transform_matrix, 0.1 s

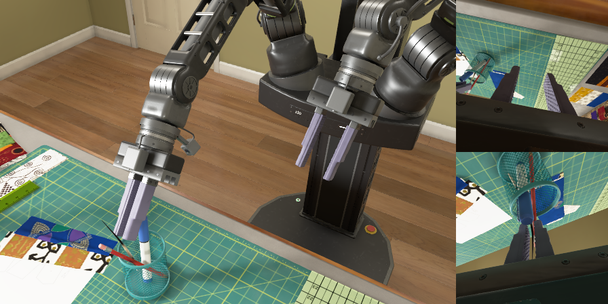R 805 -118 136, 72 10 -69, 2 99 17, 11. L 565 112 208, 53 -10 -84, 8 99 -6, 42. Camera 1122 276 683, -67 -41 -62, -53 85 0
right matrix: -0.694 0.024 0.719 0.805 0.136 0.986 0.099 -0.118 -0.707 0.166 -0.688 0.136; gripper: 0.011
left matrix: -0.842 0.078 0.534 0.565 0.032 0.995 -0.095 0.112 -0.539 -0.063 -0.840 0.208; gripper: 0.042

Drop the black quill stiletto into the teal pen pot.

right matrix: -0.695 0.024 0.719 0.805 0.136 0.986 0.099 -0.119 -0.706 0.166 -0.688 0.136; gripper: 0.030
